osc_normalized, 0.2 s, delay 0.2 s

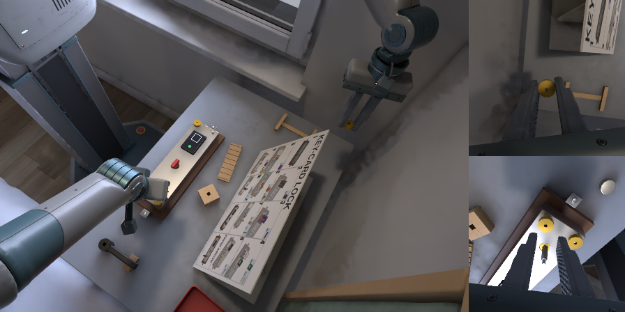R 412 -130 102, -11 24 -96, -90 -44 0, 29. L 767 256 255, 3 -12 -99, -97 -26 0, 23. Base. Camera 704 -259 852, -20 41 -89, 85 52 5

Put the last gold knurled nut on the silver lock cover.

[0.004, -0.012, -0.004, -0.025, -0.055, 0.576, 0.51, -0.097, -0.075, 0.239, -0.002, -0.002, -0.013, 0.79, 0.000, 0.000, 0.000]
